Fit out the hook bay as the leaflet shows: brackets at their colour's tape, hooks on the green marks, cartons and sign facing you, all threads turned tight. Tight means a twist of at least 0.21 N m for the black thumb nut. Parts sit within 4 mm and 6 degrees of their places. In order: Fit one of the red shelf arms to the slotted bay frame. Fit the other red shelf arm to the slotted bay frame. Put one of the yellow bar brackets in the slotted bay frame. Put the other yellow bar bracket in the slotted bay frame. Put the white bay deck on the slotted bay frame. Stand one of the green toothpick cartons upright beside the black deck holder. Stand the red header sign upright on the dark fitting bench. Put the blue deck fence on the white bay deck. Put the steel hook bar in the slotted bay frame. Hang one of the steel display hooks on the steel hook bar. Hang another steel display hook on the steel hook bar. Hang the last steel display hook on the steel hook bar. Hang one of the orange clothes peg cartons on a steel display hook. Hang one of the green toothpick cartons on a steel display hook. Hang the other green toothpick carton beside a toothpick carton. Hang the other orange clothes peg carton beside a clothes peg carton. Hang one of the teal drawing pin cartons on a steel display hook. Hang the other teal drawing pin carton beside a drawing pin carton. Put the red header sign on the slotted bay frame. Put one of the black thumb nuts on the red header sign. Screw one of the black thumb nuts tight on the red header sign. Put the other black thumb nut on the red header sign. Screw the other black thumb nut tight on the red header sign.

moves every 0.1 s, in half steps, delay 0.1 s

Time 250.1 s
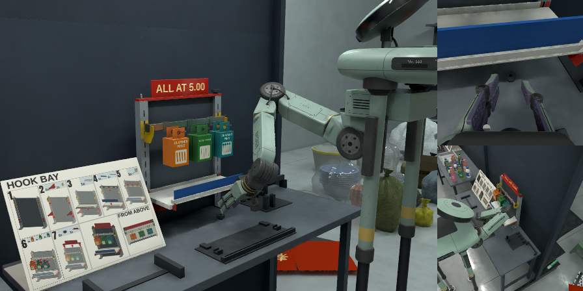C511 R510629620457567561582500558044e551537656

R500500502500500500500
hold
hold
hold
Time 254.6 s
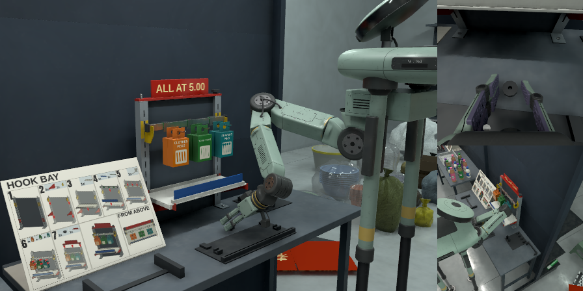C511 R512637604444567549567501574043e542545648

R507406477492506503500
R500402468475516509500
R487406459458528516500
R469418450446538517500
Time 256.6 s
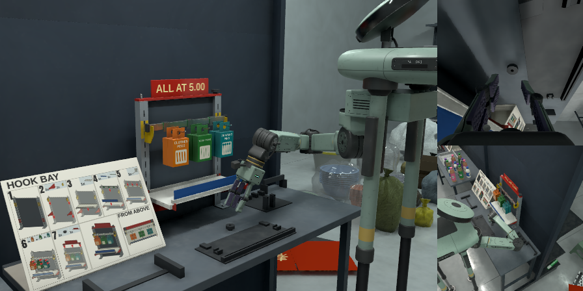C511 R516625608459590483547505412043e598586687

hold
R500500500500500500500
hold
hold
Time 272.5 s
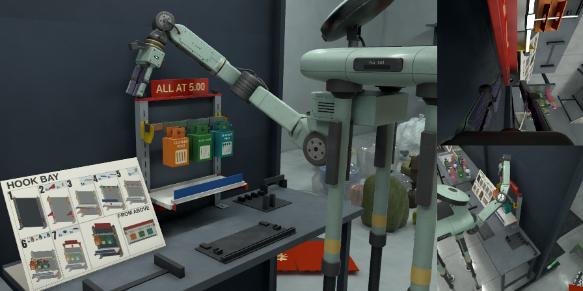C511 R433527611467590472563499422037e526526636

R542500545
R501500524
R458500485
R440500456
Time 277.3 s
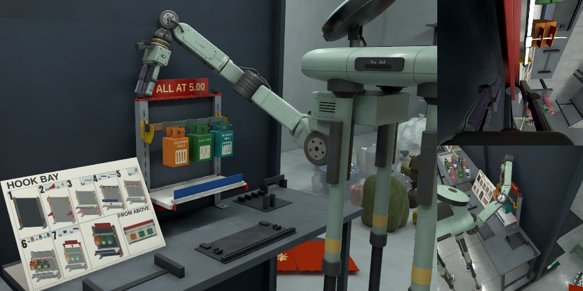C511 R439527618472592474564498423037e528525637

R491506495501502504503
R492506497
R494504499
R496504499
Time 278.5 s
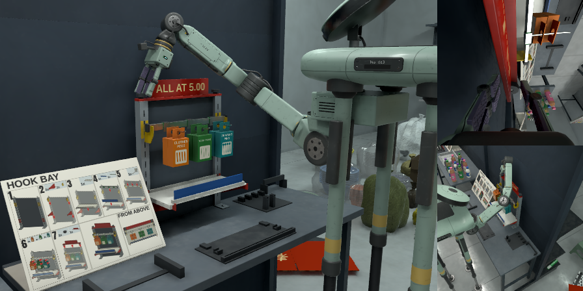C511 R439527617466590472562500422041e531527641

hold
hold
hold
hold
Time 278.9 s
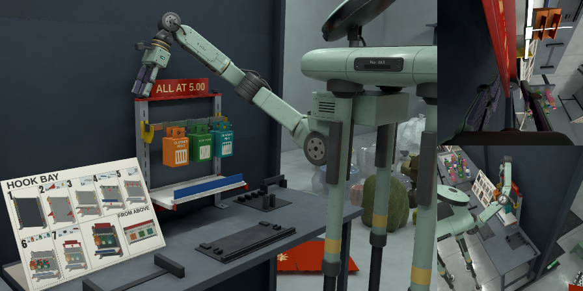C511 R437527615466590472562499422041e529527640

hold
R498500500
R498500498502490498500
R497500496505478495500
R498500498503474496500
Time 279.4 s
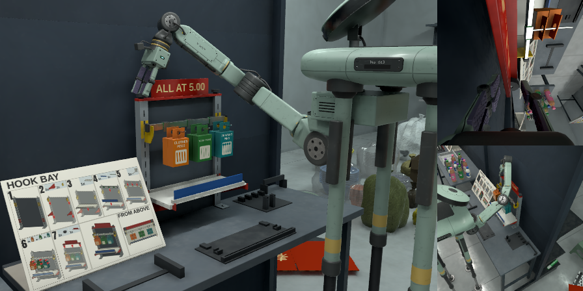C511 R437527615467590472564500424041e529527639

R498500500502476498500
R498500502500484500500
hold
hold
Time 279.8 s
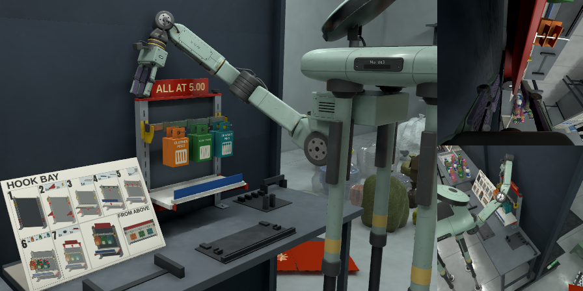C511 R437527615474591468576499435041e525526634

hold
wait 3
R498500498
hold
R500500500
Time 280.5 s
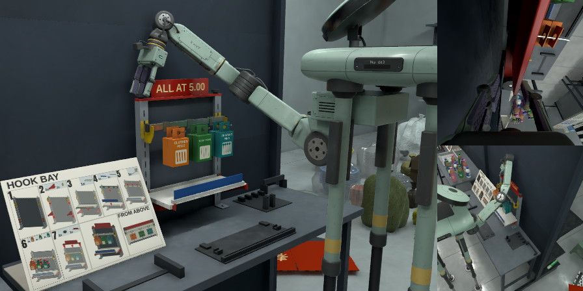C511 R436527615474591468576499436041e524526633

hold
R500500500500500500479
hold
hold
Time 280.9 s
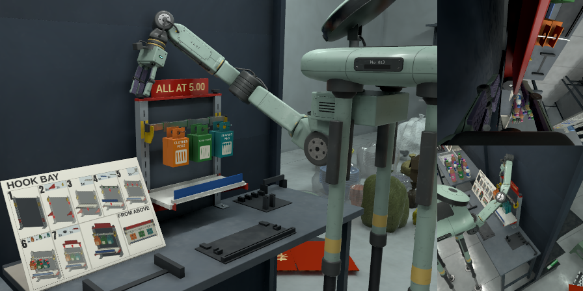C511 R436527615474591468576499436041e524526633

hold
hold
hold
hold
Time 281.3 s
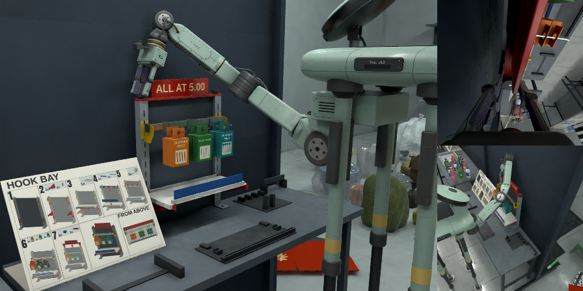C511 R436527614474591468577499436030e524526633

hold
R500500502500512500500
R500500502500522500500
R500500502500530500500
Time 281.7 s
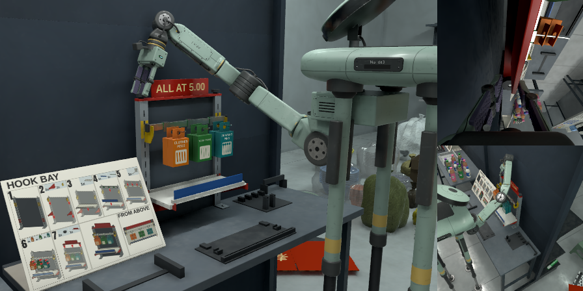C511 R436527614473591469574499433030e525526634

R500500500500530500500
R500500500500530500500
R500500500500528498500
R498500500500518500500
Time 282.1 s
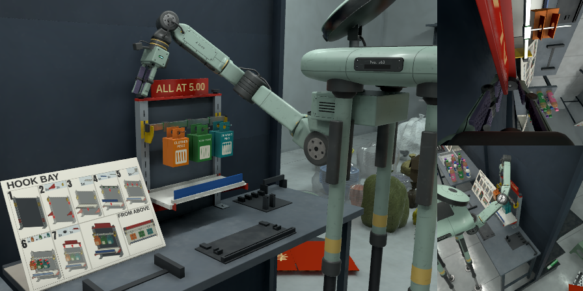C511 R437527614467591476558500419030e528526638

hold
hold
R496500501500502500510
R496500501500502500507
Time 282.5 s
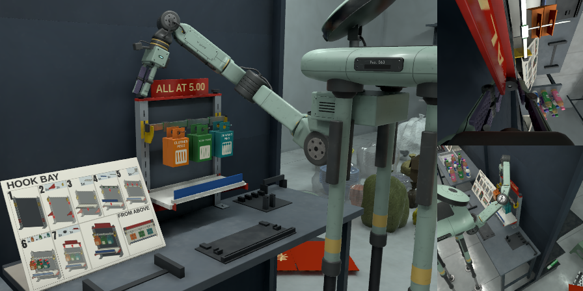C511 R437527614466591477555500416030e529525638

hold
hold
hold
hold
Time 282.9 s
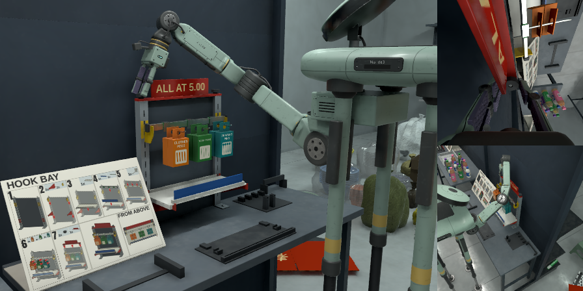C511 R437527614466591478554499416037e529525638

R498476498500498500513
R497450496
R504432485500500500500
R513434476
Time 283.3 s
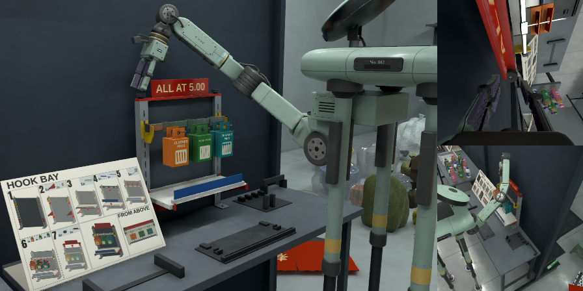C511 R436522614466591477555499416041e528522634

R529462462
R548496449
R563530445e539528567
R572550446
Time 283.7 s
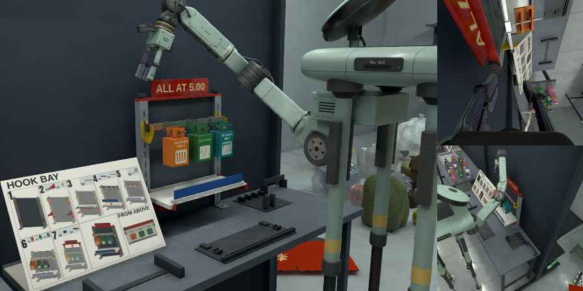C511 R444514605466591478554500416050e530517632

R579556445
R582550449
R590538450
R594526449
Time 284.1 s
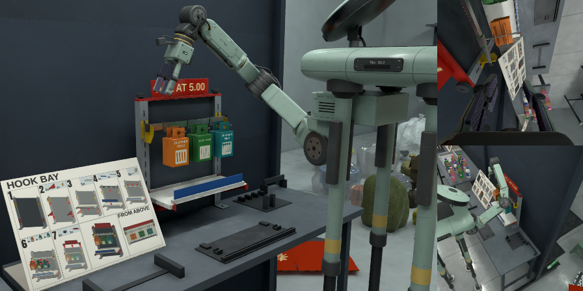C511 R461525593465591478554501416050e540524646

R594518447
R588512448e527504519
R567508461e515502510
R547506472
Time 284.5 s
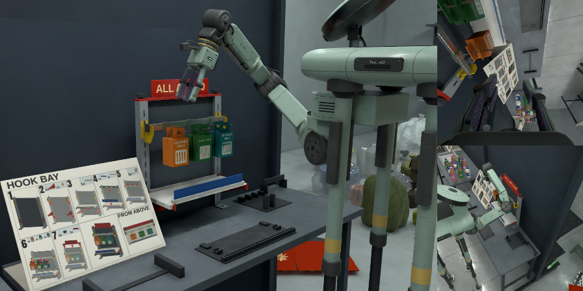C511 R479528583465591478554500416050e548525652

R524504485
R507500495
hold
hold
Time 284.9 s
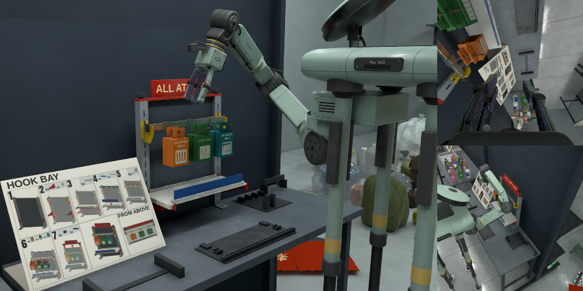C511 R484529580466591478554500416050e549525652

hold
hold
hold
hold
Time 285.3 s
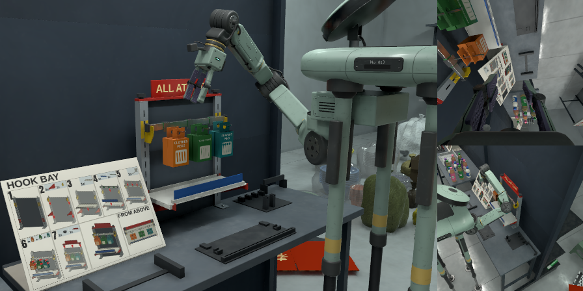C511 R484529580466591478554499416050e549525652

hold
hold
hold
hold
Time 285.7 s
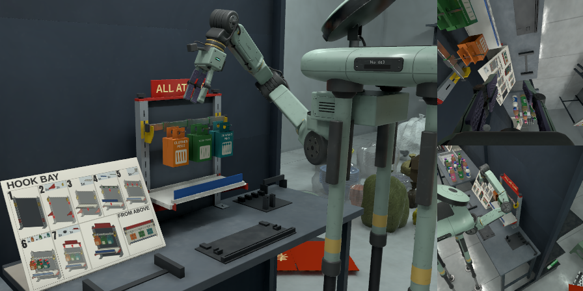C511 R484529580466591477554499416050e549525652

done
